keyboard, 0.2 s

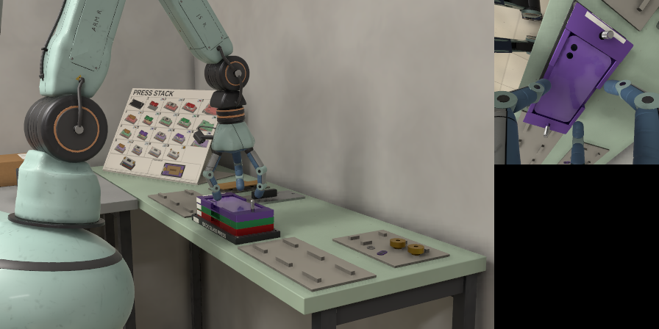R -25 289 1322, 7 100 4, 88 -8 46, 81, tips 0 -48 147, 41 27 147, -42 27 147. Base. Camera 374, 0 17 98, 100 2 0

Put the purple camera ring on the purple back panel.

> r14 z15 thumb 0 -4 0 index 3 0 0 middle -2 0 0
